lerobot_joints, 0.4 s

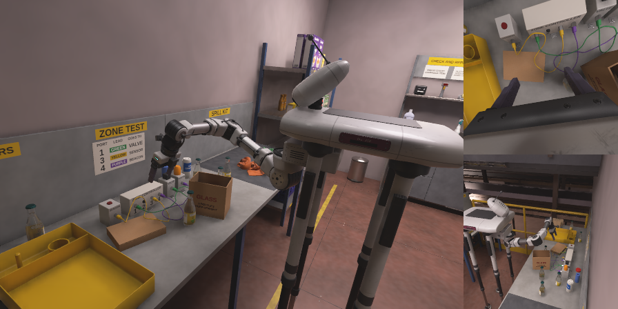R joints 18 110 -78 105 -89 96 -90, 683 283 1110, 36 -1 -93, -5 -100 0, 90. Torso joints 659. Base. Camera -13 1025 1562, 43 -85 -32, -88 -48 9
{"j1.pos": 18.1, "j2.pos": 110.1, "j3.pos": -78.2, "j4.pos": 104.7, "j5.pos": -88.6, "j6.pos": 95.9, "j7.pos": -89.7, "grip.pos": 82, "t1.pos": 659.3, "forward.pos": 0.0, "left.pos": 0.0, "turn_left.pos": 0.0}

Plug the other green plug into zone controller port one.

{"done": true}
